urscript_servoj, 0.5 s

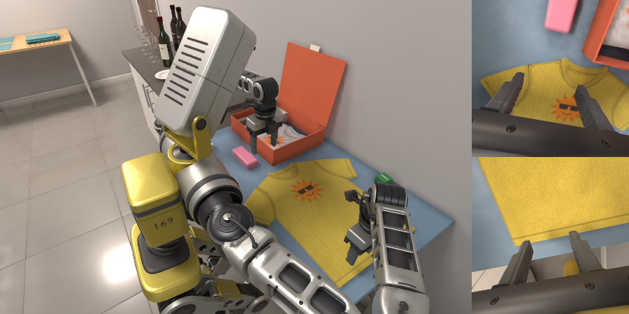R joints 101 77 -96 122 -85 92 -49, 351 -316 68, 0 0 -100, 100 7 0, 52. L joints 107 37 -84 122 110 -96 1, 321 101 152, 0 0 -100, 100 7 0, 71. Torso joints 294. Base. Camera -67 -502 687, 33 70 -63, 89 -45 -4
servoj([1.7617, 1.3445, -1.6773, 2.1351, -1.4887, 1.6125, -0.8491]) # right
rq_move(135) # right
servoj([1.8627, 0.6428, -1.4622, 2.1346, 1.9207, -1.6832, 0.0228]) # left
rq_move(90) # left
set_torso([0.294])
set_base([0.000, 0.000, 0.0000])

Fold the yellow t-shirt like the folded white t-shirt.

servoj([1.7181, 1.3493, -1.6993, 2.1394, -1.5323, 1.5631, -0.8515]) # right
servoj([1.7431, 0.5575, -1.6000, 2.1565, 1.7265, -1.5468, 0.0936]) # left
rq_move(139) # left
set_torso([0.293])
